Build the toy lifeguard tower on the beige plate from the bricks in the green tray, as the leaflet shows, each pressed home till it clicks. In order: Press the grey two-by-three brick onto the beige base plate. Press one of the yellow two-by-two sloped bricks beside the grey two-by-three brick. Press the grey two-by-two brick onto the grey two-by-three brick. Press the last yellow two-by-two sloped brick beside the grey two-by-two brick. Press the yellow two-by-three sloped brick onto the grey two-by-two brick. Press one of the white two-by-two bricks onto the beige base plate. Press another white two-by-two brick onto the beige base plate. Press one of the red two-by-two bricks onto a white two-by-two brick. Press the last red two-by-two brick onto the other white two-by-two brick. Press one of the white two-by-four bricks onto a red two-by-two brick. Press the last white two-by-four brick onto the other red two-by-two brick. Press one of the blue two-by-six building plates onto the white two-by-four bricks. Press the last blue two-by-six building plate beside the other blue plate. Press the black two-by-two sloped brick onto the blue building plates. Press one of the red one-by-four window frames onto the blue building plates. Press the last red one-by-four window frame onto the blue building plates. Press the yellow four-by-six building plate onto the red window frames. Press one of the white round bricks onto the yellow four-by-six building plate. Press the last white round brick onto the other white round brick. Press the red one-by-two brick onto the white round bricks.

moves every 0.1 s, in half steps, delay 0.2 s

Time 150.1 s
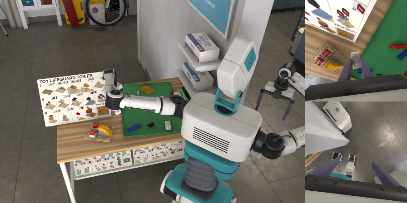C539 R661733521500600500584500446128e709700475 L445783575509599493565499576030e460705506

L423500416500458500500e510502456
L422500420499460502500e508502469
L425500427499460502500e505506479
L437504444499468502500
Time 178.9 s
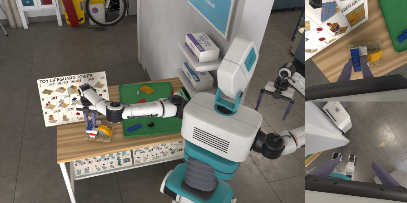C539 R661733521500600500584500446128e709700475 L414790554500600500599500486031e462712497

hold
hold
hold
hold
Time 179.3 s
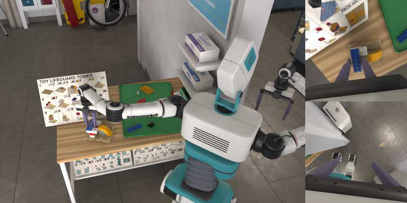C539 R661733521500600500584500446128e709700475 L414790553500600500599500486040e462712497

L500490500
L502480501e502496497
L503472502e502492497
L506468505500498500500e502488497
L525478513499492502500
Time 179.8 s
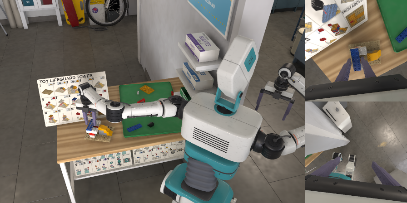C539 R661733521500600500584500446128e709700475 L414786554500600500599500486040e462711497

L547494527497484500540
L572500538496476499540
L592500543496470499540
L606500538496468499540e501486506
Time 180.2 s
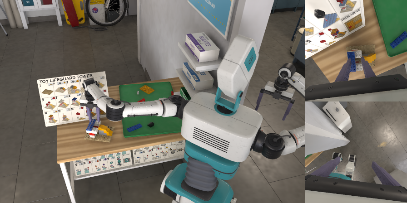C539 R661733521500600500584500446128e709700475 L424783559500600498600500497048e462707496

L610502529494466498537e500490507
L612510520494466498500e500490507
L615522513495466496500e500492507
L616536501495466496500e498500509
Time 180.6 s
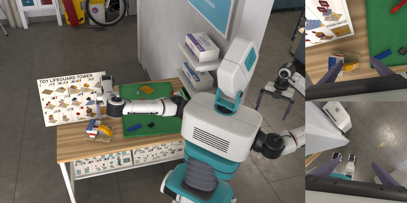C539 R661733521500600500584500446128e709700475 L448784566500600493598501522107e463704498

L612546493495468496500e497504508
L598542488496470495500e497504510
L581532485496476495500e498500506
L551518488498484496500e499502504
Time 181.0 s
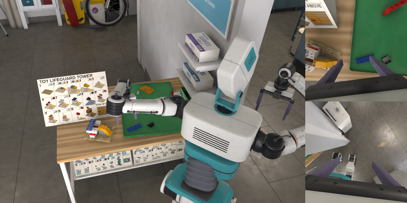C539 R661733521500600500584500446128e709700475 L472793565504599491589501545107e462704500

L526508495498492499500e499502502
hold
hold
hold
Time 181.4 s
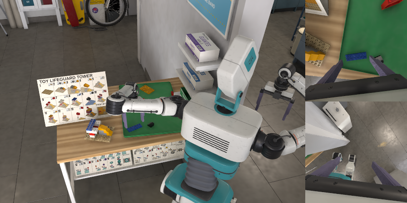C539 R661733521500600500584500446128e709700475 L479796563505599490586501552107e462704501

L500500500
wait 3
L500524500
L500544500
L500542500
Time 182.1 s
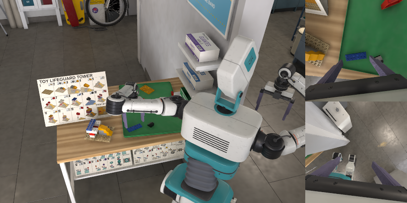C539 R661733521500600500584500446128e709700475 L479796563506599490586500552107e462704501

L500530500
L498516499
hold
L500500500
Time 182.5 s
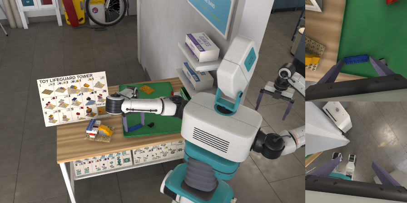C539 R661733521500600500584500446128e709700475 L479804563506599489586500552107e461705504

L500500500500500500460
L500500500500500500460
L500500500500500500460
hold
L500500500500500500460
L500500500500500500490
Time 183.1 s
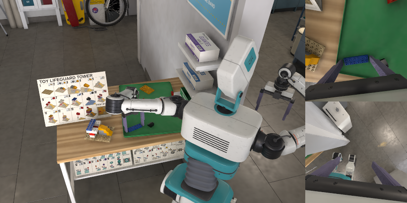C539 R661733521500600500584500446128e709700475 L479805563506599490586500552096e461705504

L500500500500500500490
L500500500500500500490
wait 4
L500492500e500502493
L500480500e502502491
L494462501500496500500e505492484
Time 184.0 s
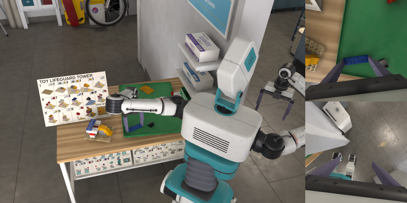C539 R661733521500600500584500446128e709700475 L479804563506599490586500552095e461706503

L485444504500492500500e507486480
L461434509500484500500e507486483
L436434513498474499500e506488489
L412446512498462499500e504490491
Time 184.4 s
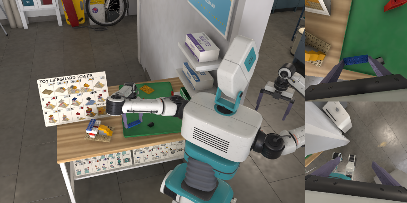C539 R661733521500600500584500446128e709700475 L475792564506599491582500557095e462703499

L395460507500456500500e502494497
L389478495500454500500e501498498
L389492485499454502500e499504502
L391500472500452503500e500504497
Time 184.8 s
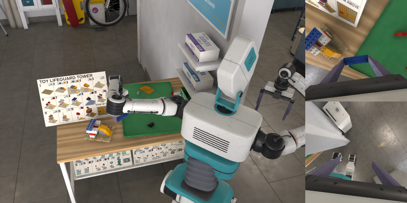C539 R661733521500600500584500446128e709700475 L454783565511599493560499580095e463702498

L396502463500454503500e500506493
L407502454500458503500e500506493
L422504455498462503500e502510491
L444510464498472503500e500508497
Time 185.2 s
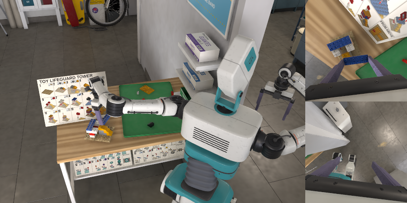C539 R661733521500600500584500446128e709700475 L431783558513599497529499596095e463704497

L469518477499484502500e498510499
L486518489
L495514496
L500508500
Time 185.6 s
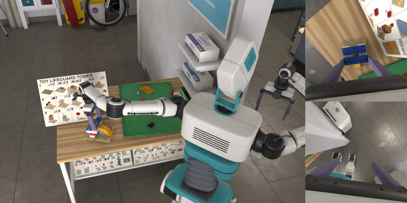C539 R661733521500600500584500446128e709700475 L423786552512599498515500599095e463706497

hold
hold
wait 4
L499504502
L497508500
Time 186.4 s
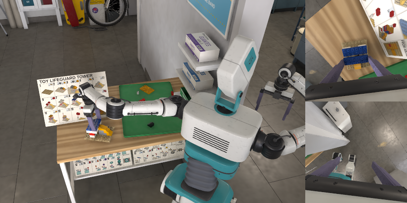C539 R661733521500600500584500446128e709700475 L423787552512599498515500599095e462706497

L497506500
L497502500500498500500
L497502500
L498504499500500500500
